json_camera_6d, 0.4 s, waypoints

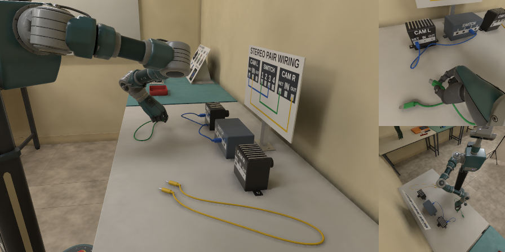R -136 -32 1197, 7 59 80, 81 44 -40, 0, tips 29 47 120, 23 70 127, 5 40 64, -10 38 59, -21 38 54. Base. Camera 463, 0 -93 -37
{"arm": {"position": [-0.136, -0.032, 1.197], "rotation": [0.584, -0.677, 0.448, 0.809, 0.435, -0.396], "gripper": 0.000, "thumb": [0.029, 0.047, 0.120], "index": [0.023, 0.070, 0.127], "middle": [0.005, 0.040, 0.064], "ring": [-0.010, 0.038, 0.059], "little": [-0.021, 0.038, 0.054]}, "base": [0.000, 0.000, 0.000]}

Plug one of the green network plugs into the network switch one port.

{"arm": {"position": [-0.112, -0.024, 1.169], "rotation": [0.773, -0.568, 0.283, 0.635, 0.677, -0.373], "gripper": 0.000, "thumb": [0.028, 0.049, 0.119], "index": [0.022, 0.066, 0.126], "middle": [0.005, 0.040, 0.065], "ring": [-0.010, 0.037, 0.059], "little": [-0.020, 0.037, 0.055]}, "base": [0.000, 0.000, -0.001]}
